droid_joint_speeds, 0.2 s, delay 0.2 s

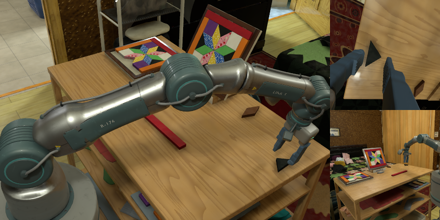R joints 35 63 46 13 76 -28, 656 -372 60, 4 24 -97, 19 95 24, 47. Torso joints 79. Base. Camera -210 -641 840, 60 52 -61, 66 -75 2

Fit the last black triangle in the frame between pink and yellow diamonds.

[0.00, 0.06, 0.05, 0.01, -0.11, -0.03, 0.48, 0.000, 0.000, 0.000, 0.00]
